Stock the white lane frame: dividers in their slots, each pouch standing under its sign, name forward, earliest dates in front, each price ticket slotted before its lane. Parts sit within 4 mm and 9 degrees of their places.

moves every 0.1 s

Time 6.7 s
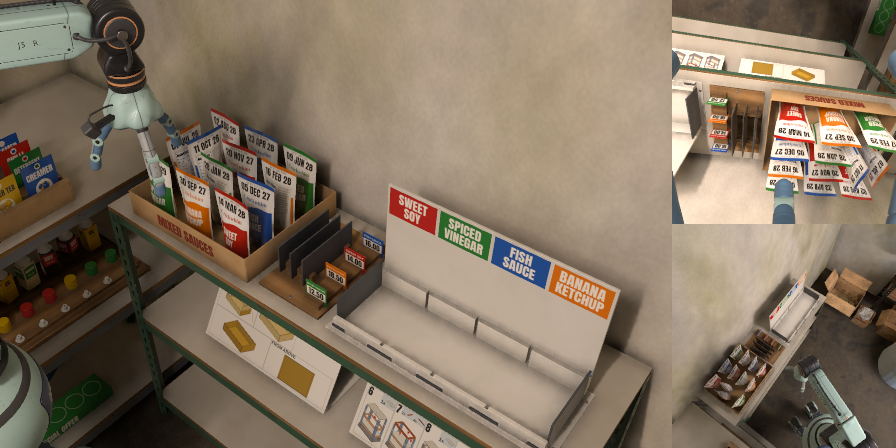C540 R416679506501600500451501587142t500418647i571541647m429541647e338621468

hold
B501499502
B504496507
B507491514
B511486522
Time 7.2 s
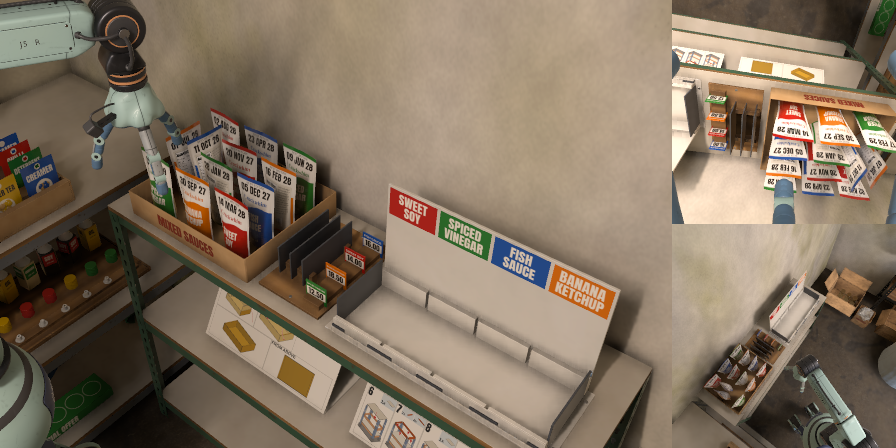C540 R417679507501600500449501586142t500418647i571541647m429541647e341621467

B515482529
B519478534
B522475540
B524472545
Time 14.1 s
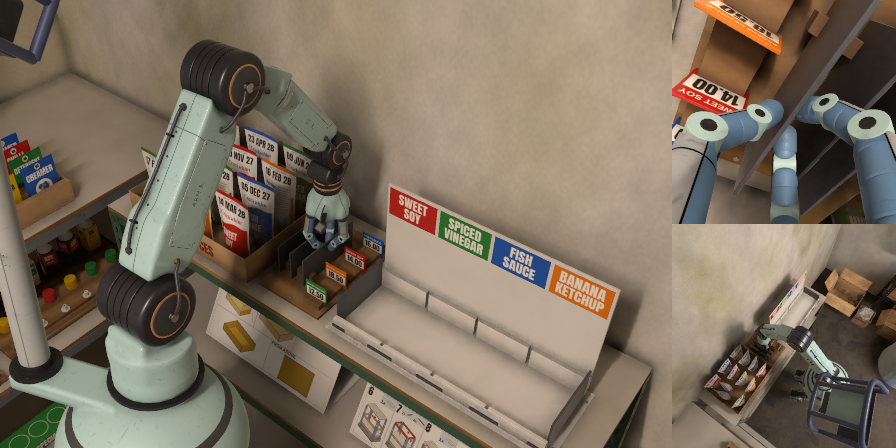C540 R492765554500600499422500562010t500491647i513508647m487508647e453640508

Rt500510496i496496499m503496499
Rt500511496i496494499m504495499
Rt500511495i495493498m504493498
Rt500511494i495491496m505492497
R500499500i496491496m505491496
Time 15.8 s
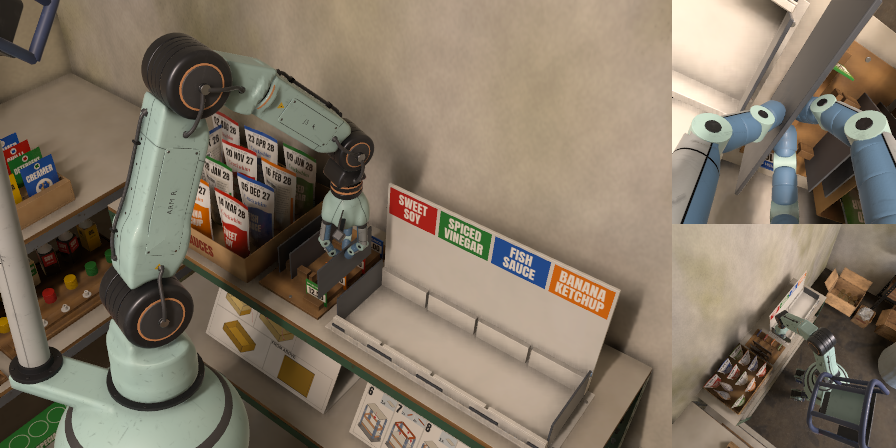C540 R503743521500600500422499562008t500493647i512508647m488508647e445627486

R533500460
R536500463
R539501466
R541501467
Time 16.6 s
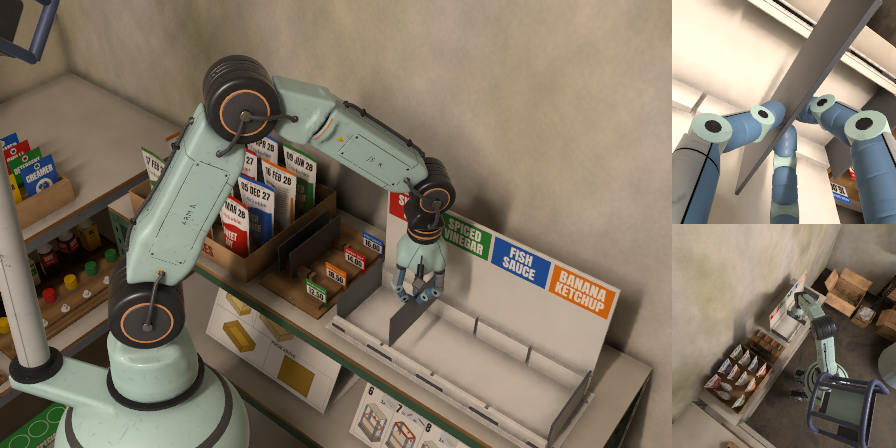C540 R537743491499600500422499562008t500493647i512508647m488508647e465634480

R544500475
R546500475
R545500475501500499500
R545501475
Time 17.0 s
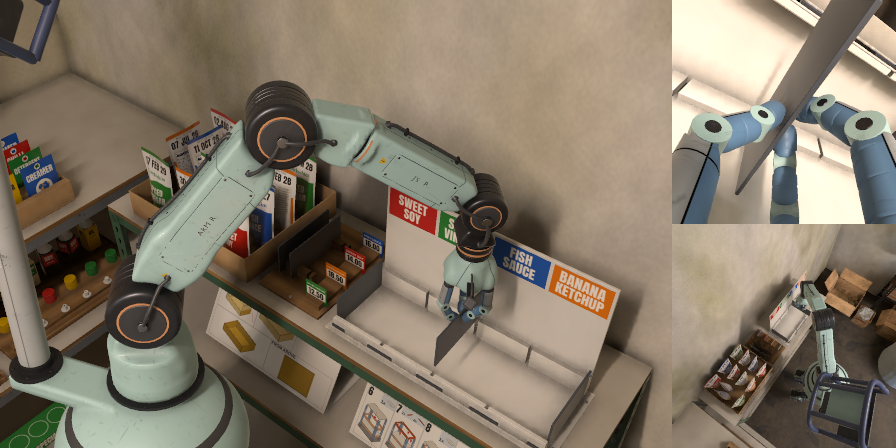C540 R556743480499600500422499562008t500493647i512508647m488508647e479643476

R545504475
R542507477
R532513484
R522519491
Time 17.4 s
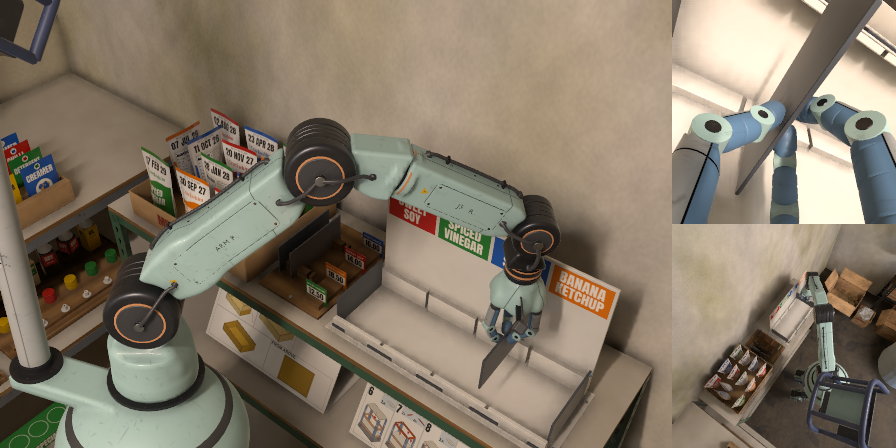C540 R574747470499600501422499562008t500493647i512508647m488508647e492655470

R512519498
R506515503
R502507503
R500502501
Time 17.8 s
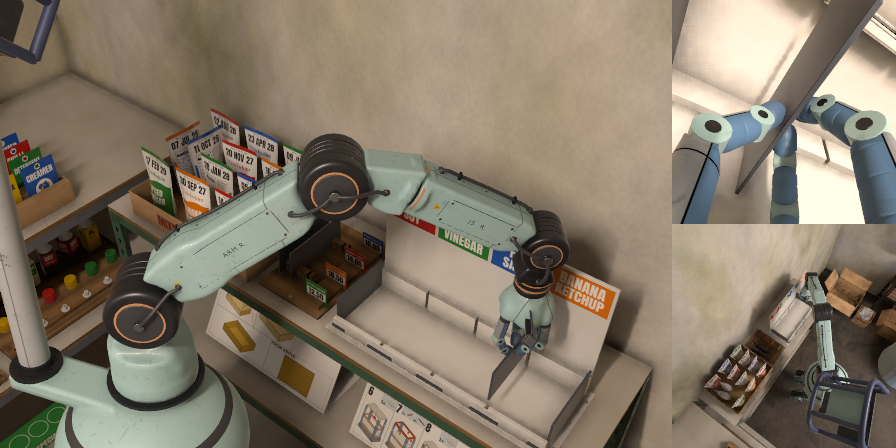C540 R577753470500600500422499562008t500493647i512508647m488508647e496660470

hold
hold
R501500501
R502501502500501500500
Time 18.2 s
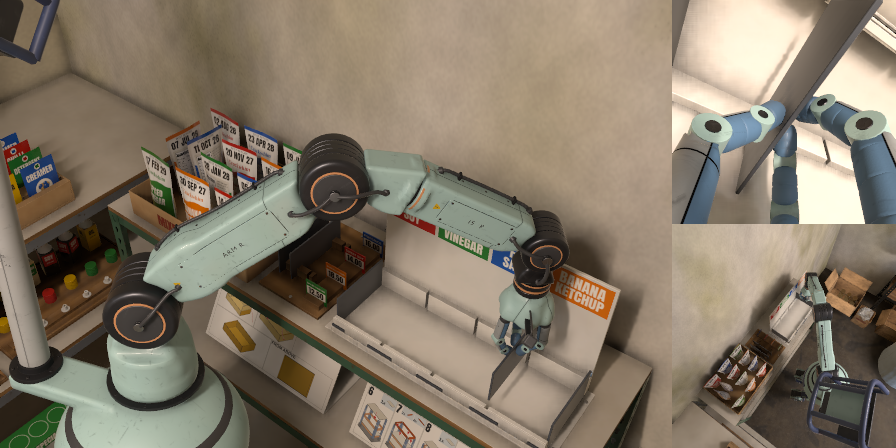C540 R577753470500600500422500562008t500493647i512508647m488508647e496660470

R502501503
R502502503
R503503503
R503504503
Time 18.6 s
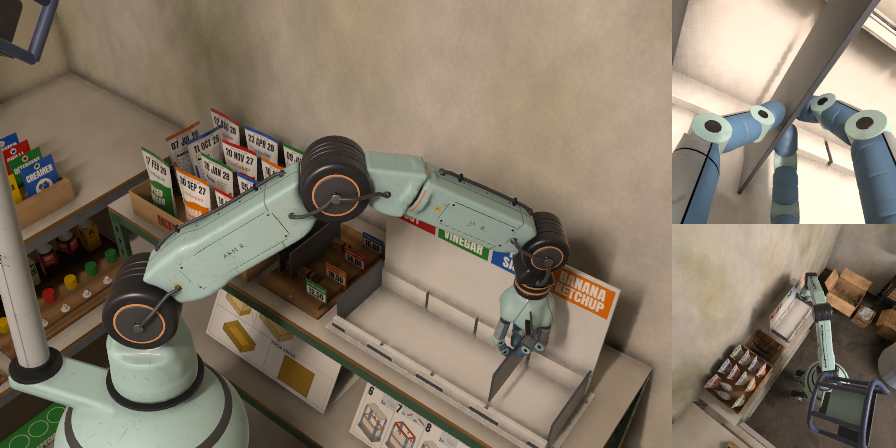C540 R578754470500600500422500563008t500493647i513507648m489508647e497661470

R501500501500500500500
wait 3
R501499501
hold
hold
R500498500
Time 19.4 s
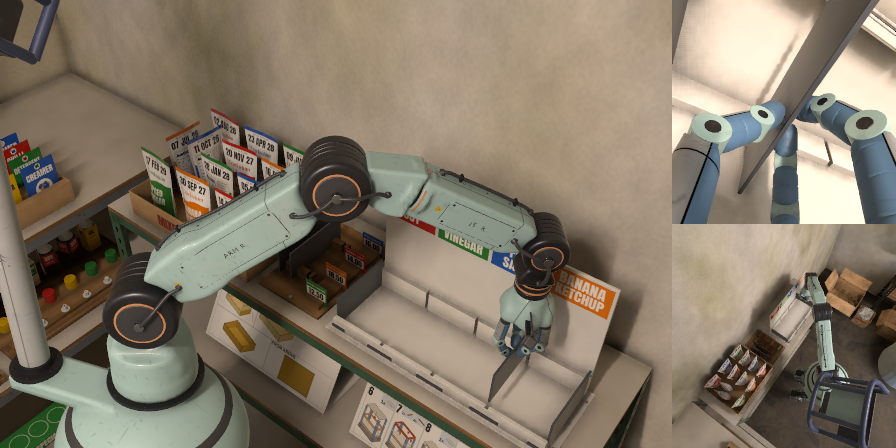C540 R578754470499600500422499563007t500493647i513507647m489508647e497661470

R499497499
R498498499
hold
hold
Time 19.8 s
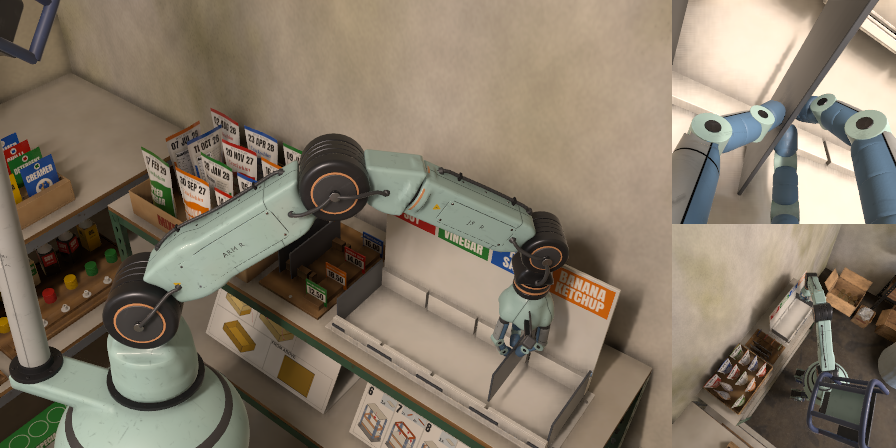C540 R577753470500600500422500563007t500493647i512507647m489508647e496660470

hold
hold
R501500501499501501500
R502501502499502501500
R501503501
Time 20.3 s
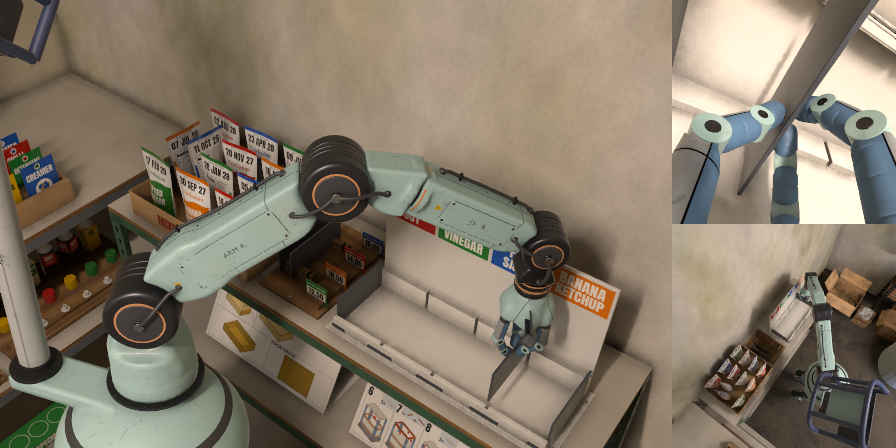C540 R577754470499600499423499564007t500493647i512507647m489508647e497661471

R500504500
R500504500
R500505501
R500505501
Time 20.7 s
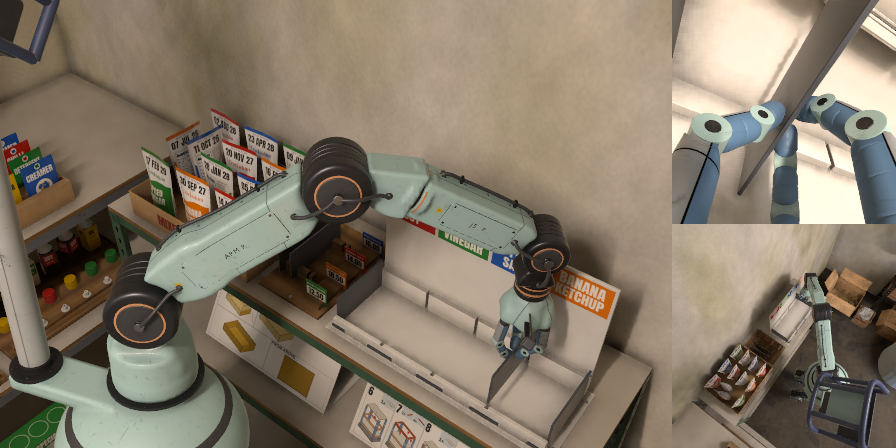C540 R577756470499600499424499564007t500493647i512507647m489508647e497662471

R500505500
R500505500
R500506500
R500505500
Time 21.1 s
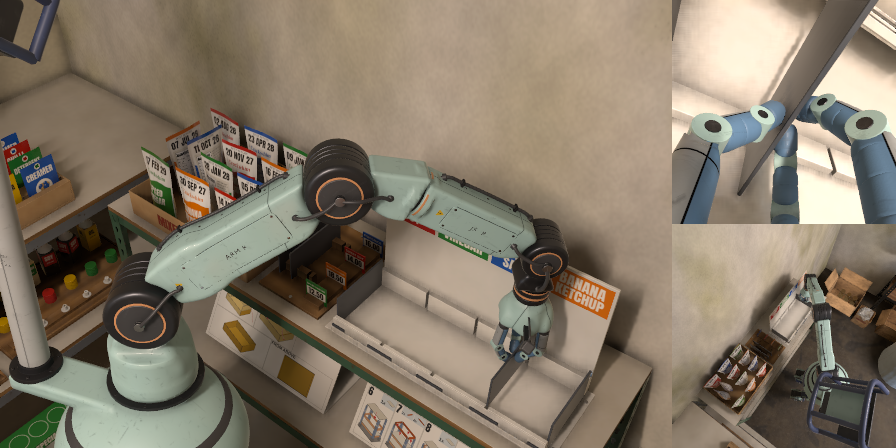C540 R578758470499600499424499564007t500493647i512507647m489508647e498663471

R500505500
R500505500
R500505500
R500505500
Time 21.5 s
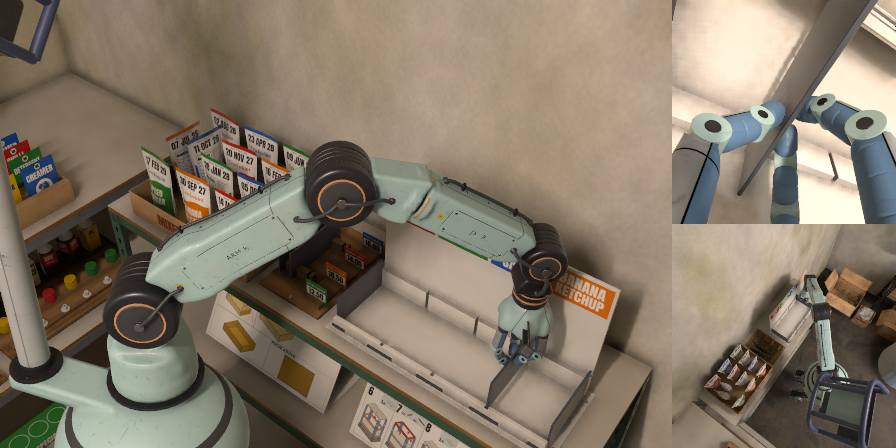C540 R578760470499600499424499564007t500493647i512507647m489508647e499664471

R500505500
R500505500
R500505500
R500505500
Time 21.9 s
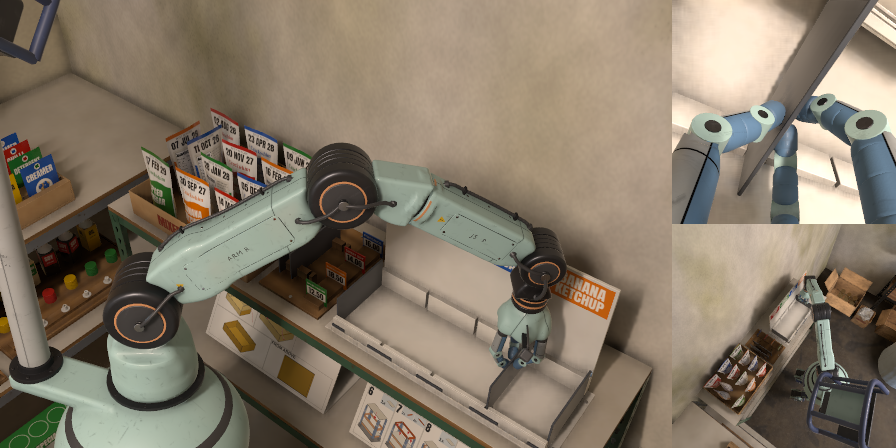C540 R578762470499600499424499564007t500493647i512507647m489508647e499664471

R500505500
R500505500
R500505500
R500505500
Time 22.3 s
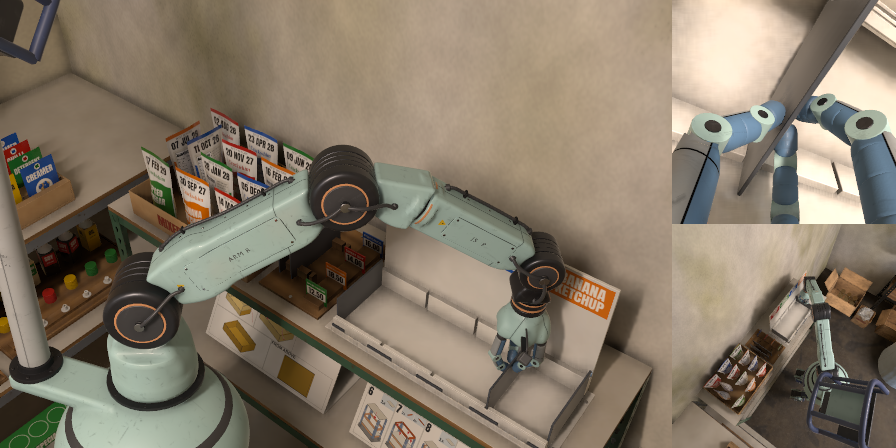C540 R578765470499600499424499564007t500493647i512507647m489508647e500665471

R500505500
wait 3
Rt500501499i500500499m499499499
Rt500501500i499500500m500499500
Rt500499500i501500500m499501500
Rt500497500i503501500m497501500
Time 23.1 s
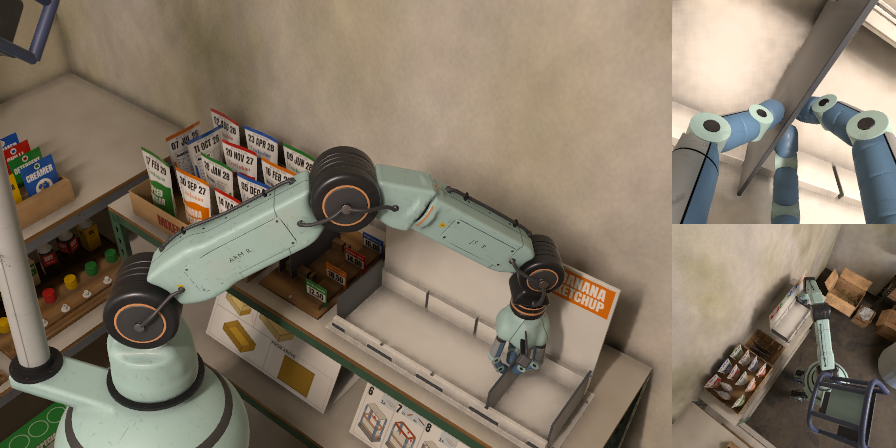C540 R578766470499600499423499564010t500491647i513509647m488509647e500666471

Rt500492500i506502500m494502500
Rt500477499i517509499m483508499
Rt500479499i514508499
Rt500486499i509505499m490505499
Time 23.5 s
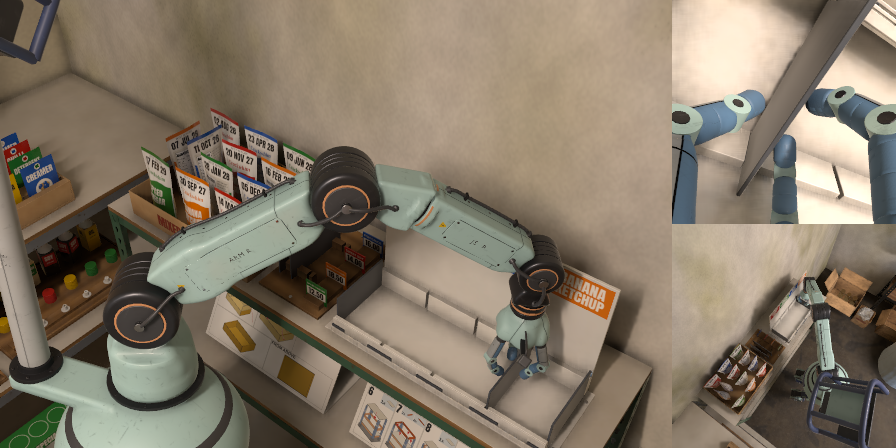C540 R578766470499600499423499564041t500472647i525515647m476515646e500666471

Rt500496500i503501500m497501500
hold
R500498500
R500492500
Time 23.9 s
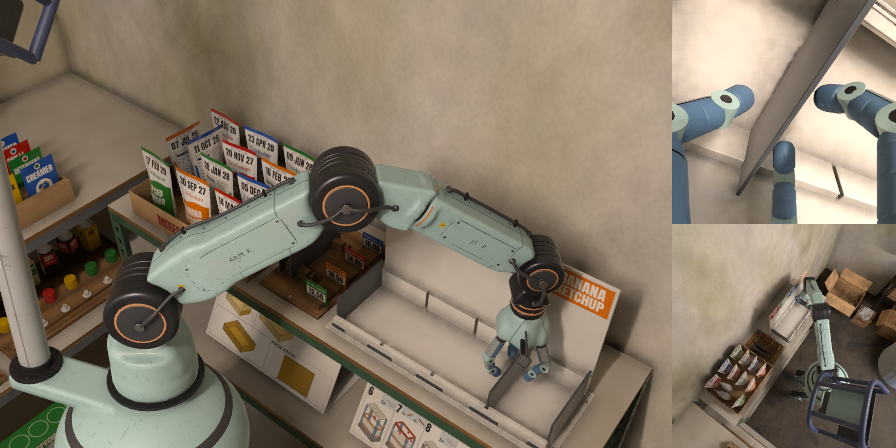C540 R578766470499600499423499564048t500468647i528516647m473516646e500666471

R498486502
R492485506
R484488513
R473493521
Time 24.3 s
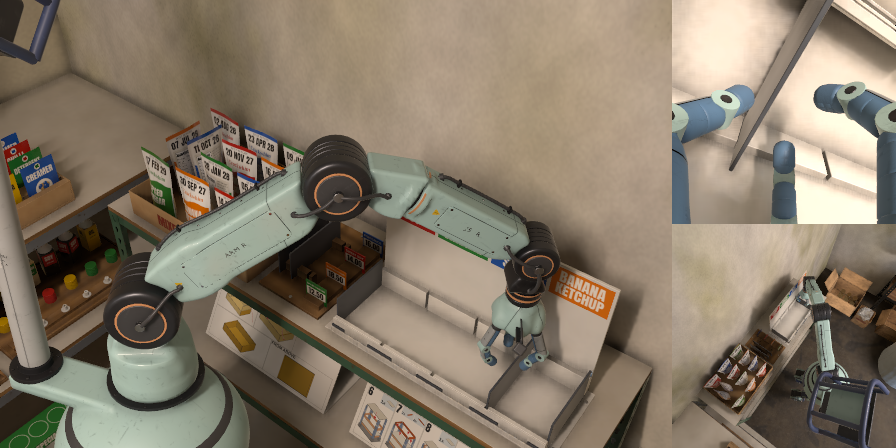C540 R574760473499600499424500564048t500468647i528516647m473516646e496660472

R465497527
R461498531
R459498532
R458498532
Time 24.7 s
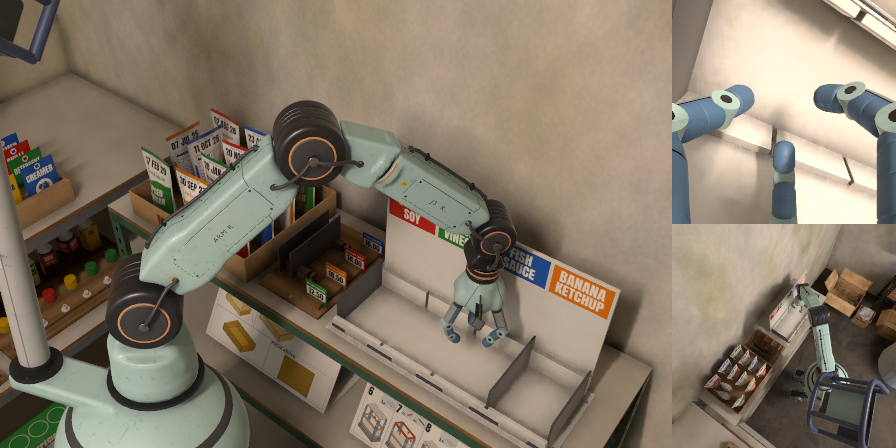C540 R558759486499600499423500564048t500468647i528516647m473516646e486650479

R458499532
R459499532
R459499532
R459499532500499500500
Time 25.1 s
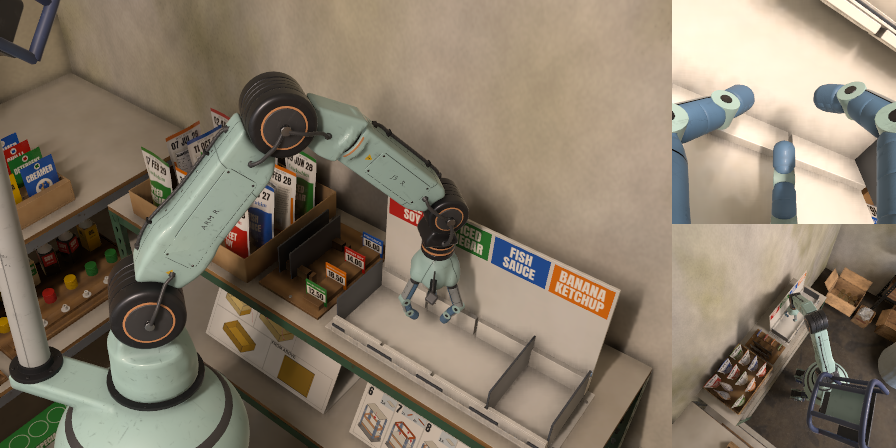C540 R540759500499600499423500564048t500468647i528516647m473516646e474642486

R460498532
R460498532
R460499533
R462499534
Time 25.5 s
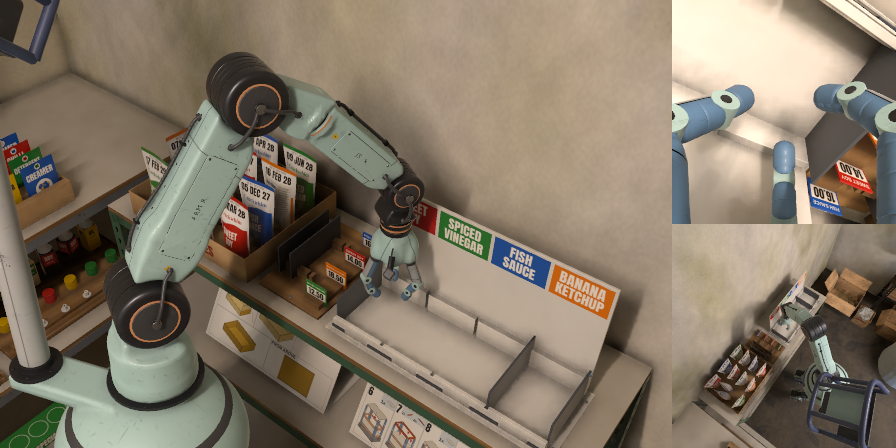C540 R522758515500600499423501564048t500468647i528516647m473516646e463637491

R462499535
R462499536
R463499537501499501500
R466498539
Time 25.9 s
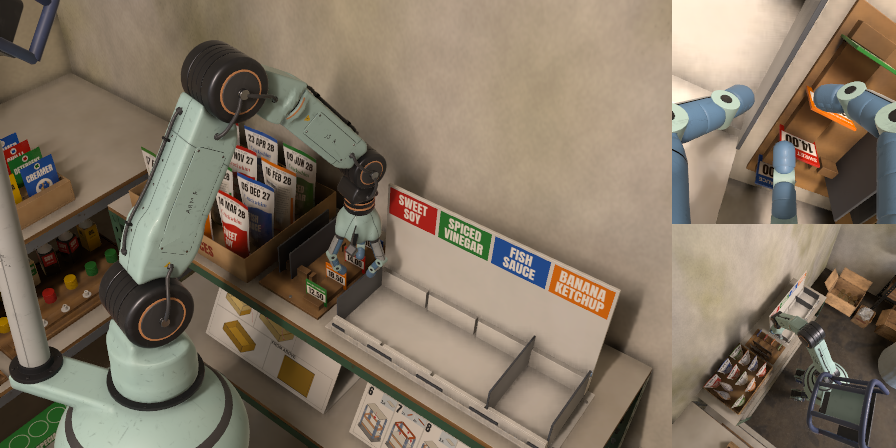C540 R506758531500600499423500563048t500468647i528516647m473516646e455634496

R467499540500499500500
R469499541
R472499541
R475499538
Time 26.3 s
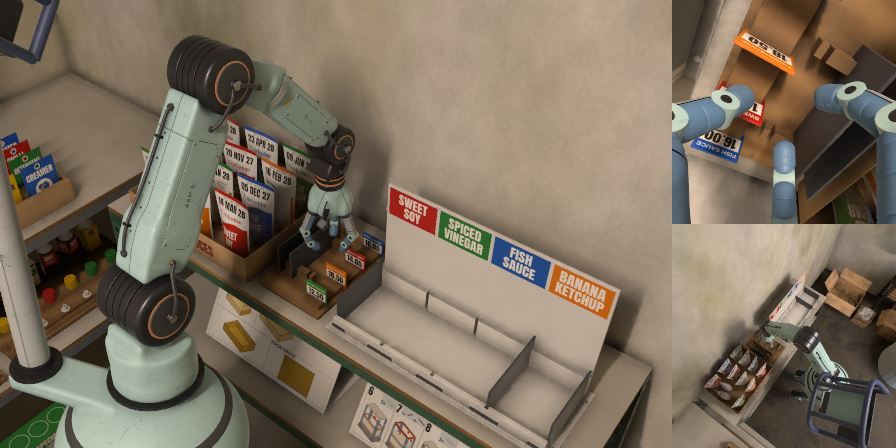C540 R492757549500600499422501563048t500468647i528516647m473516646e450635502

R479499531
R486500520
R492500512
R497500505
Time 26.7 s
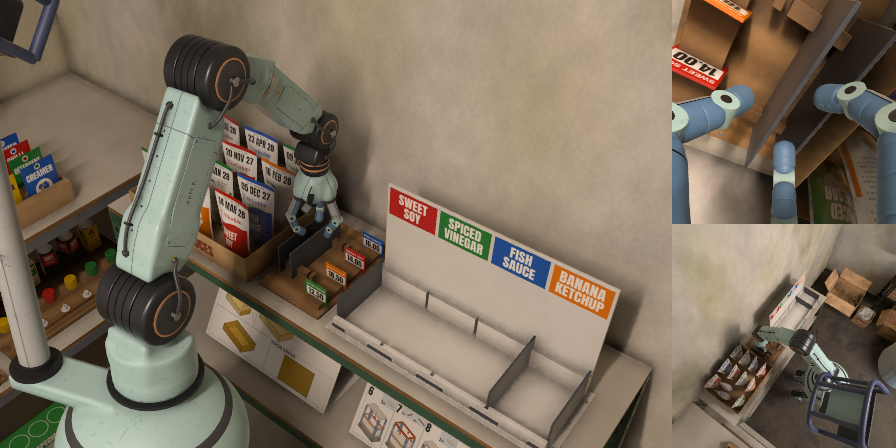C540 R486757559500600499422501563048t500468647i528516647m473516646e448637506

hold
hold
R500504500t500505500i496498500m504498500
R500508500
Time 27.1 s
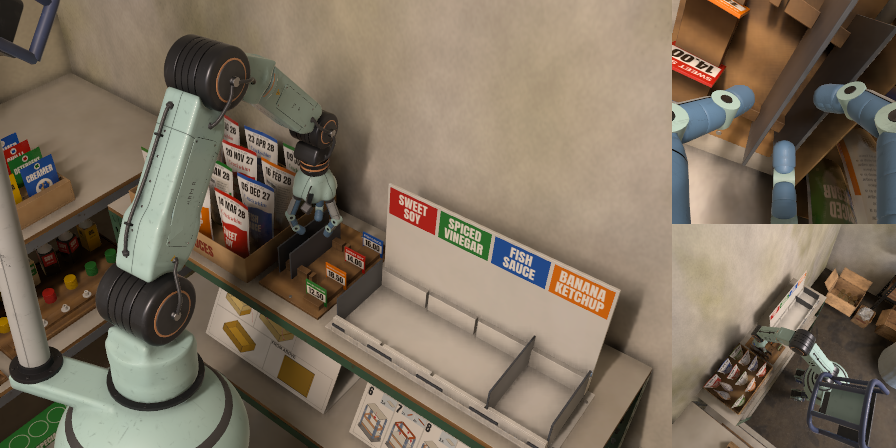C540 R485757559500600500422500563046t500469647i527515647m473516646e448637507

R500513500501500500500t500505500i496498500m504498500
R500517500t500503499i496498499m503498499
R500515500t500507498i490495497m509494497
R500511500t500503499i497498499m503498499
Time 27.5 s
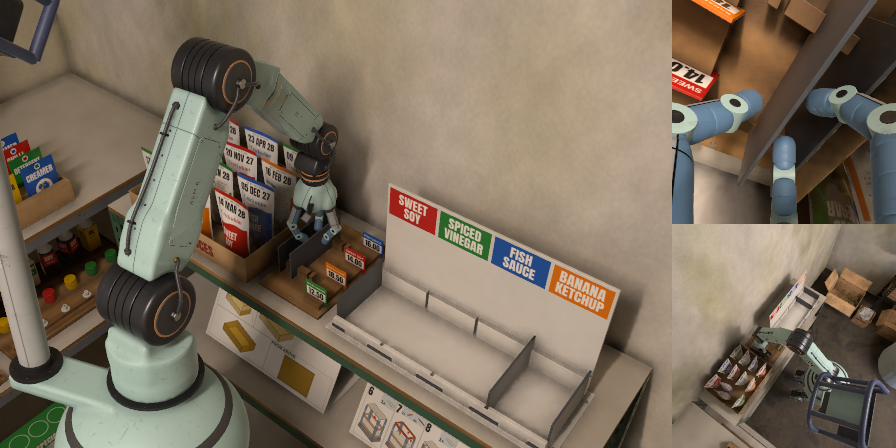C540 R485764559500600500422500563033t500476646i521512646m479512645e450640509

Rt500506499i494496498m506496498
Rt500497502i504502502m496502502
hold
R500500500t500495501
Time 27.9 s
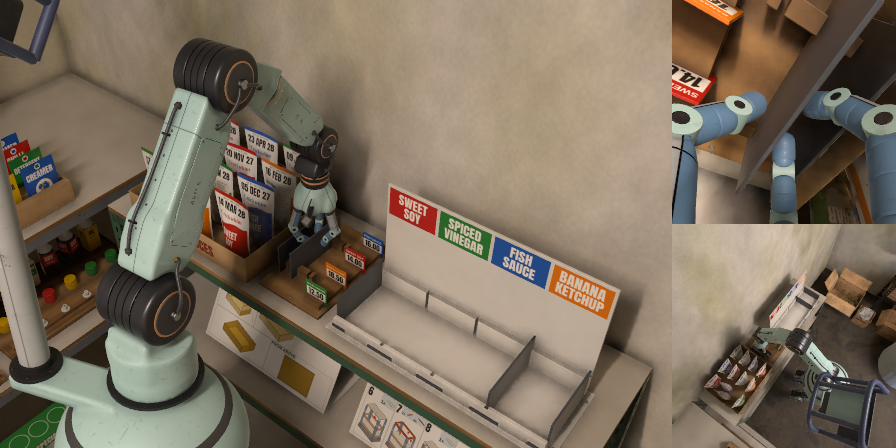C540 R485765559500600500422500563031t500476647i520512646m480511646e450640510

Rt500498500
hold
Rt500505502i496498501m504498501
Rt500506502
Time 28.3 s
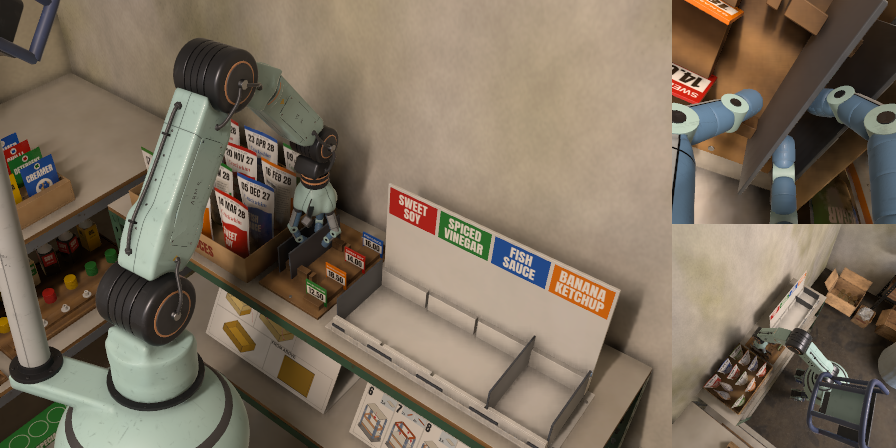C540 R485765559500600500422500563034t500475647i522512647m478512647e450640510

Ri496498501m504498501
Rt500508500i494497500m505497500
Rt500509498i494496499m506497499
Rt500510498i494496499m506497499
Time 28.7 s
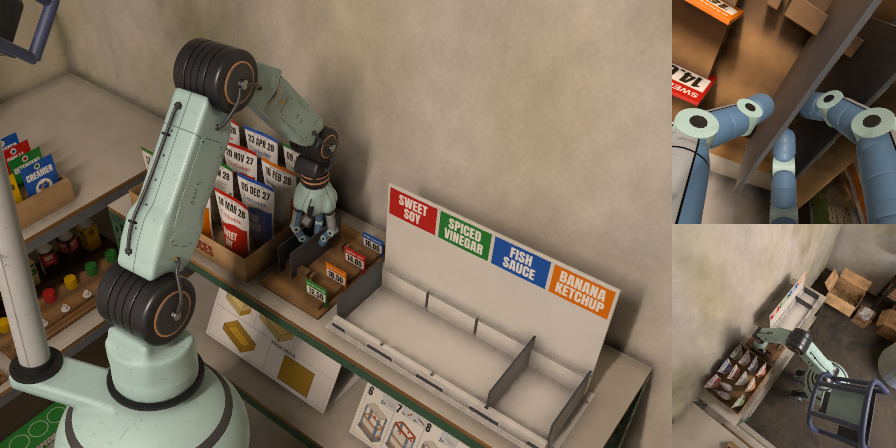C540 R485765559500600500422500563018t500485648i515509648m484509647e450640510

Rt500509497
hold
Rt500508498i498499499m502498500
Rt500510497i497498498m502497499
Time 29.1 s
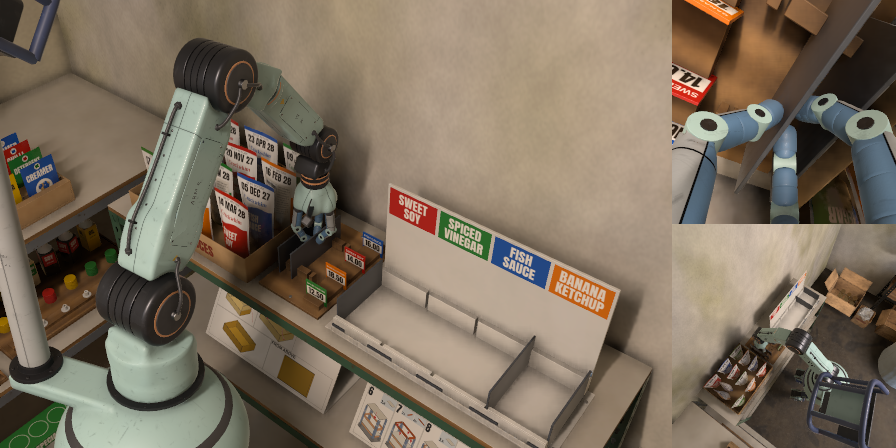C540 R485765559500600500422500563010t500491647i513508648m487508647e450640510

Rt500511496i497496497m503496498
Rt500511495i497494497m504494497
Rt500510494i496492496m504491496
R500498500t500509493i496490496m504490496
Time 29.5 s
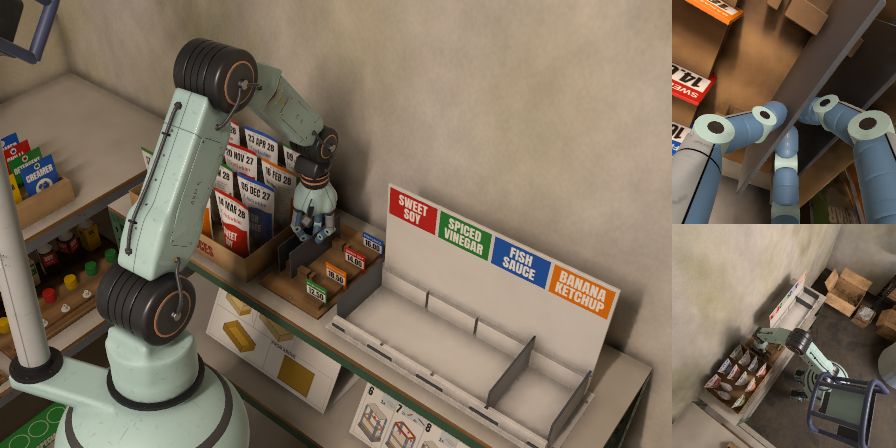C540 R485765559500600500422500563008t500494647i512509647m488509647e450640510

R500492500
R501483499
R502472497
R505466491
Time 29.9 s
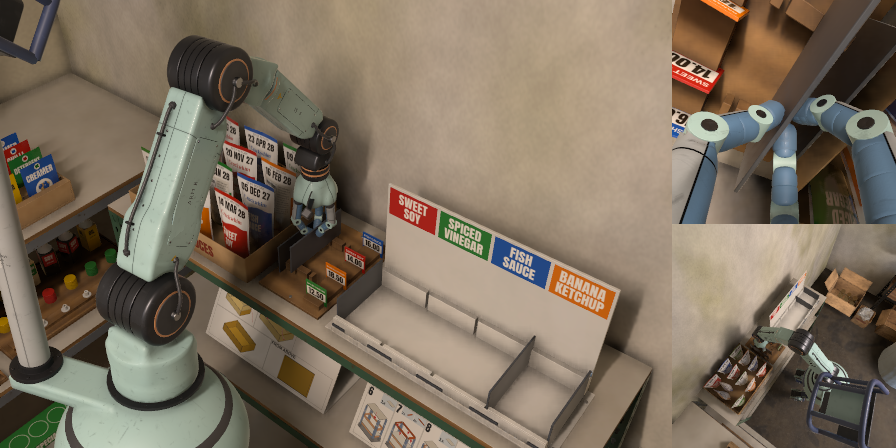C540 R486758559500600501422500563006t500492646i511507646m489507646e448637506

R511467480
R517472470
R522481463
R525487459
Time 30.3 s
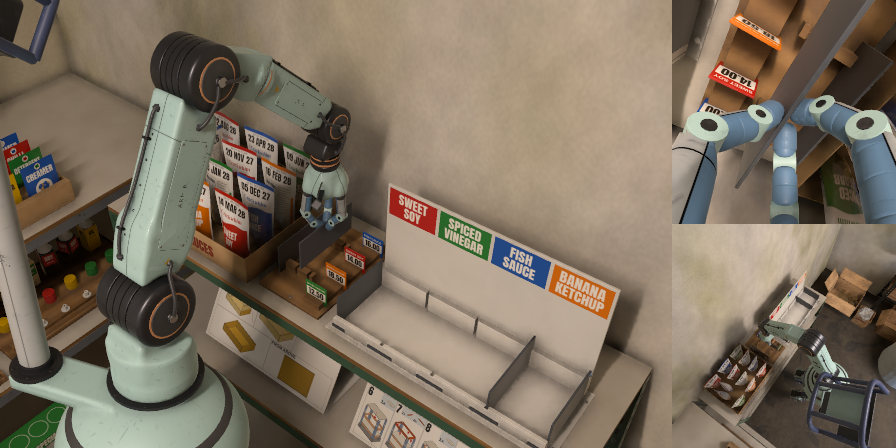C540 R493746547500600501422499563006t500492646i510507645m490507646e445631496

R525492456
R525496455
R525498456
R527499455499500500500
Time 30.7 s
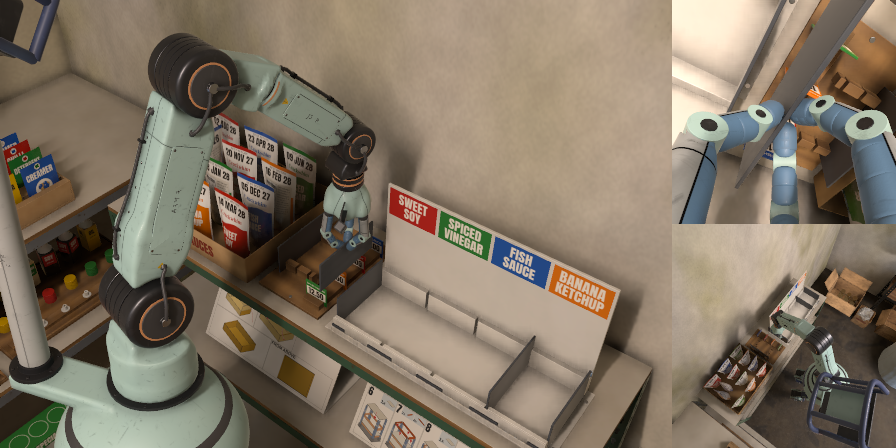C540 R503743527500600501422499563006t500492646i510507645m490507646e446628488

R527500456
R528500457
R530500458
R533500460
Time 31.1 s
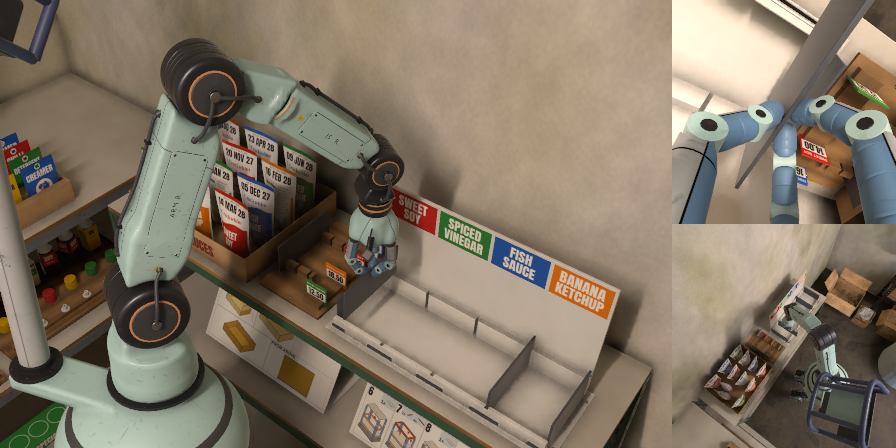C540 R515743508499600501422499563006t500492646i510507645m490507646e451629484

R536500463
R539500466
R542500471
R545501477
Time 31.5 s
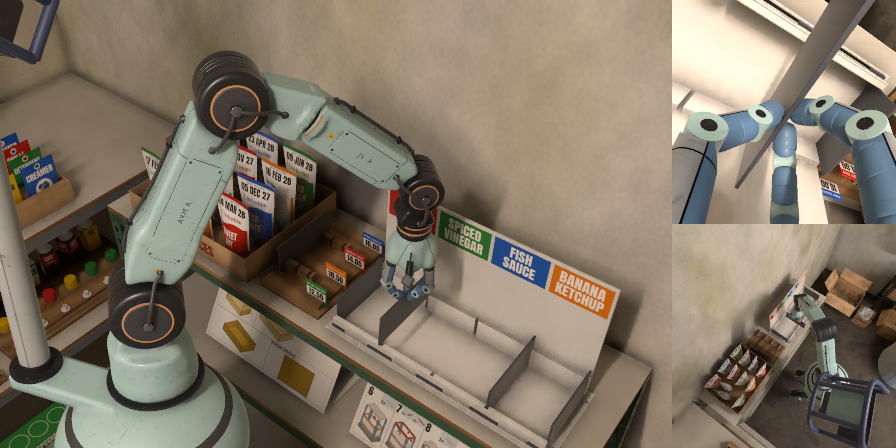C540 R532743493499600500422499563006t500492646i510507645m490507646e462632480

R547504483
R544508488
R534515493
R522519497
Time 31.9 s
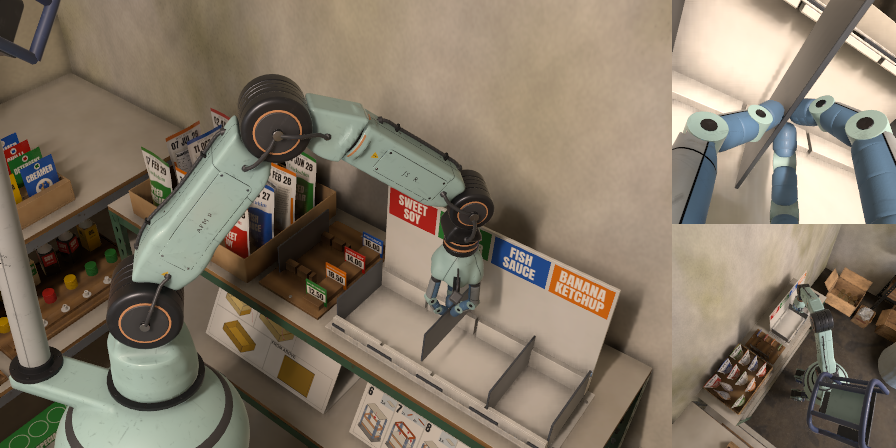C540 R550747487499600500422499563006t500492646i510507645m490507646e476641479

R512518502
R506513504
R501507503
hold
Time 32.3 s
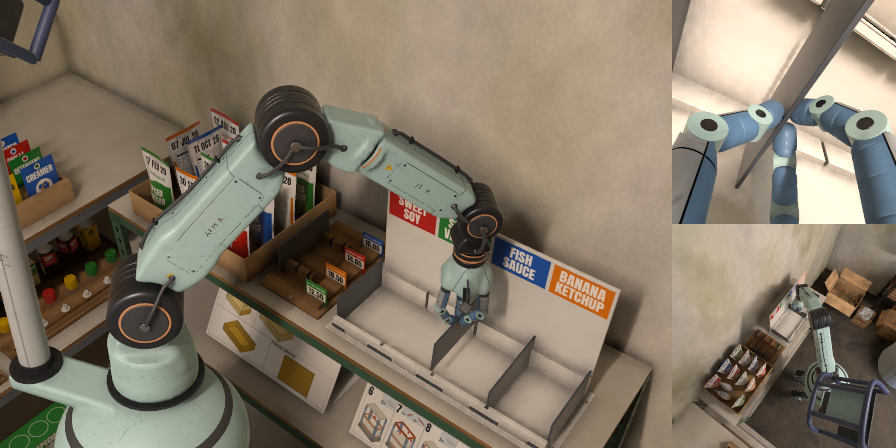C540 R554753487499600500422500563006t500492646i510507645m490507646e481645480

hold
hold
R501500501499500499500
R501499502
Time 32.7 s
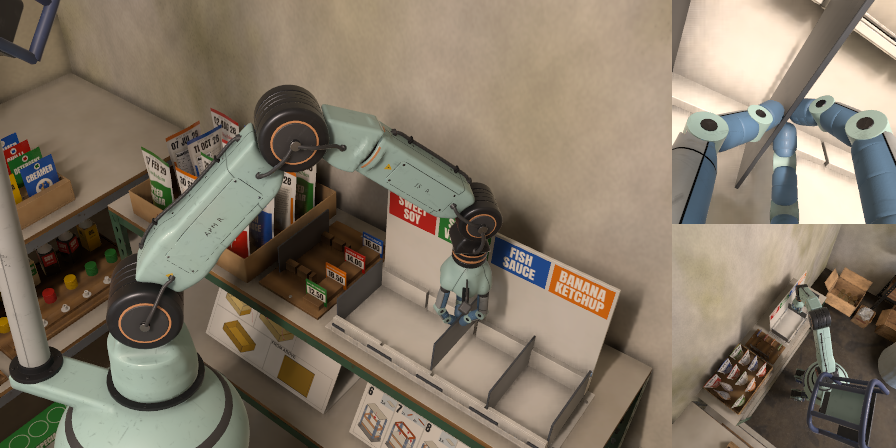C540 R554753488500600499422501563006t500492646i510507645m490507646e481645480

R501498503499500499500
R501498503499500499500
R500501502499500499500
R500504501
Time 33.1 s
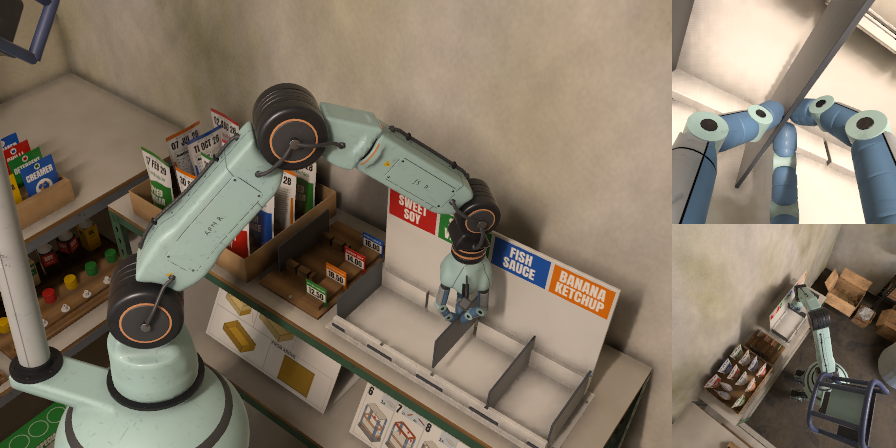C540 R554752489502600498422503563006t500492646i510507645m490507646e480645481

R500505500
R500505500
R500505500
R500505500
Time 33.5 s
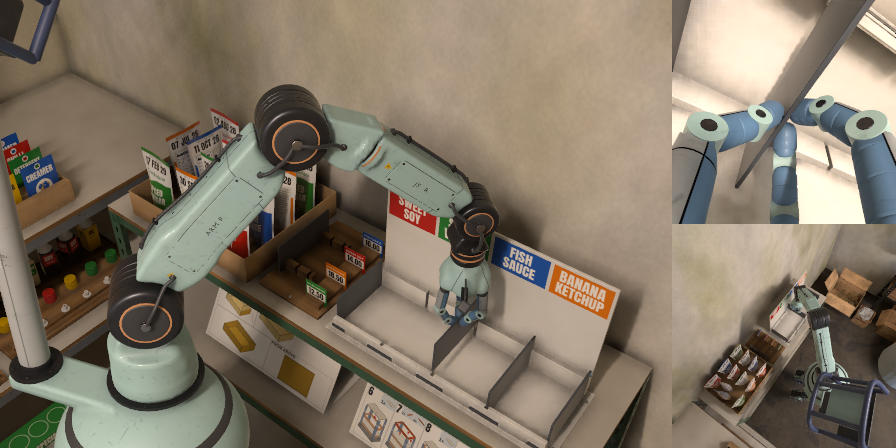C540 R554755489502600498422503563006t500492646i510507645m490507646e481646481

R500505500
R500505500
R500505500
R500505500
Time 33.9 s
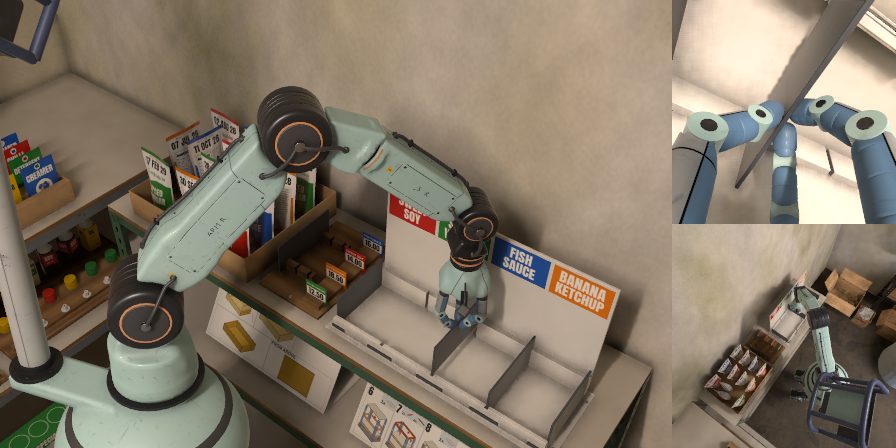C540 R554757489502600498422503563006t500492646i510507645m490507646e482646481

R500505500
R500505500
R500505500
R500505500
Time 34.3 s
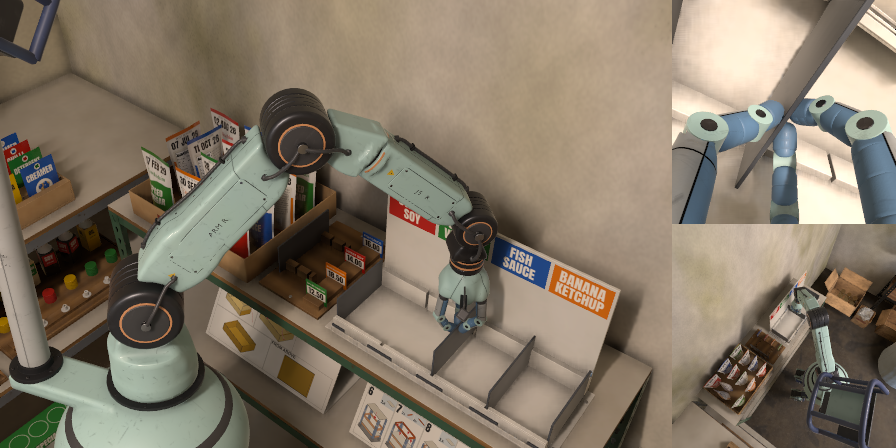C540 R555759489502600498422503563006t500492646i510507645m490507646e483647481

R500505500
R500505500
R500505500
R500505500
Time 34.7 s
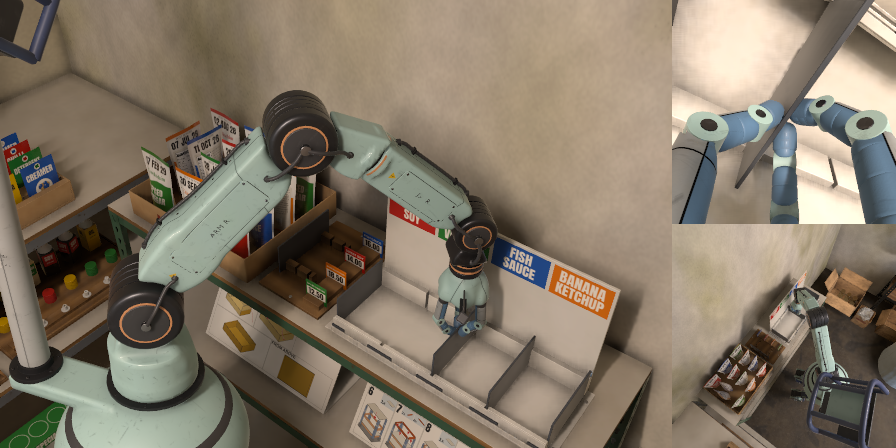C540 R555761489502600498422503563006t500492646i510507645m490507646e484648481

R500505500
R500505500
R500505500
R500505500
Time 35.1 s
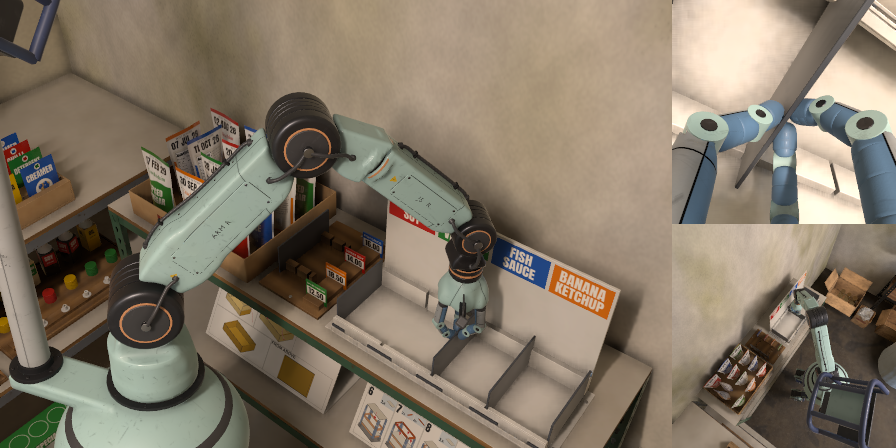C540 R555764489502600498422503563006t500492646i510507645m490507646e485649482

R500504500
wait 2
Rt500502500i501500501m499500501
Rt500501500i500500501m499500500
Rt500499500i501500500m499500500
Rt500497499i503501499m497501499
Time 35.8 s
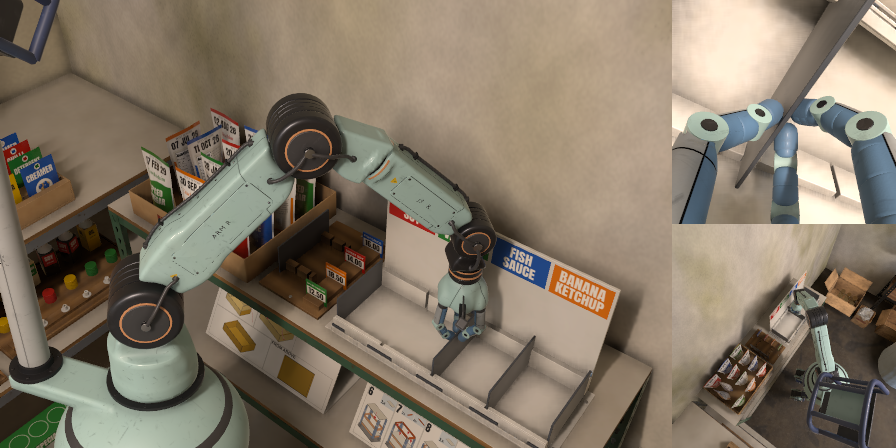C540 R555765489502600498422503563008t500490647i510508646m490508646e485650482

Rt500491499i507503499m494503500
Rt500480499i520510500m481510500
Rt500480500i516508501m485508501
Rt500487500i510505501
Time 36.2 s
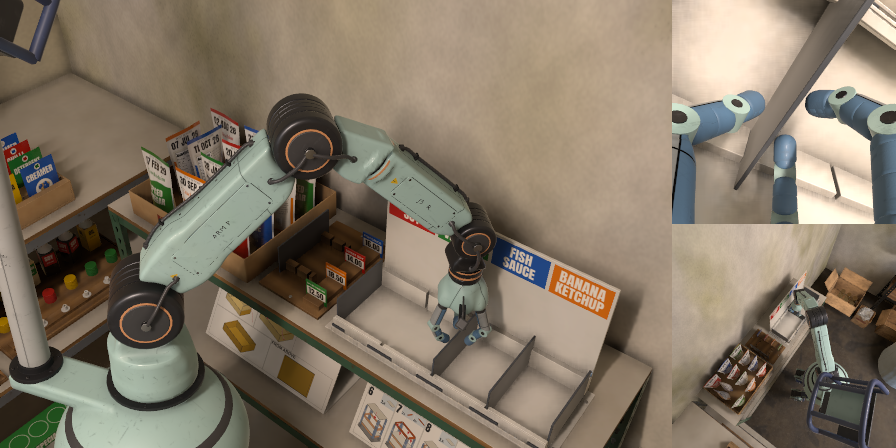C540 R555765489502600498422503563040t500473646i525515646m476515646e485650482

Rm497501501
Rm499500500
R500498500
R500491500t500501501
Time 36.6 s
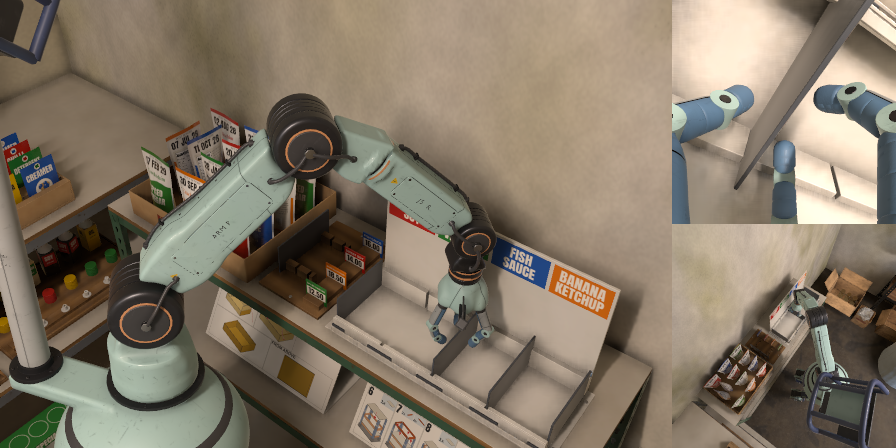C540 R555765489502600498422503563048t500468646i528516646m473516646e485650482

R498485502
R491485507
R483489513
R473493521
